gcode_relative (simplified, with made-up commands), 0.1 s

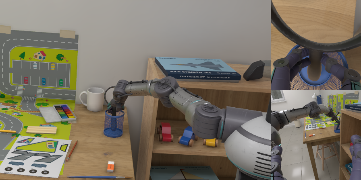R 295 -100 1054, -15 99 -7, 99 15 -6, 83, tips 0 -50 96, 8 49 97, -8 49 97. L 414 566 841, 58 28 -77, 39 -92 -4, 9, tips 0 10 95, 8 -11 97, -8 -10 96. Camera -1214 201 1540, 93 16 -34, 20 -97 9

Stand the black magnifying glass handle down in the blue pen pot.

T2 G91 G1 X-0.1 Y-0.1 Z-3.9 A-0.2 B0.1 C0.0 S0.0
T2 M100 (thumb) 0.0 0.3 1.3
